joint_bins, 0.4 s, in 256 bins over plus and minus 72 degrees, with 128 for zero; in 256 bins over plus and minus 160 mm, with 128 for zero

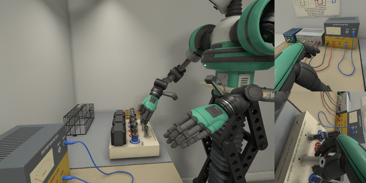R joints 23 43 -60 115 23 -50 -13, 397 -62 115, 40 -18 -90, 34 94 -4, 20, tips 14 27 124, 24 61 126, 6 62 125, -10 43 56, -22 42 51. L joints -47 19 12 140 3 -35 60, 340 279 201, 50 -32 -81, -78 -57 -25, 96, tips 15 12 123, 21 -106 124, 4 -106 125, -13 -107 122, -28 -104 102. Torso joints 462. Base. Camera 507 685 411, -9 -98 -18, -100 10 -1

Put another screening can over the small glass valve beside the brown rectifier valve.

128 128 128 127 127 129 128 57 126 114 131 129 136 130 128 134 130 128 128 128 128 128 128 128 128 128 128 128 128 128 255 128 128 128 128 128 128 128 128 128 128 128 128 128 128 128 128 128 128 128
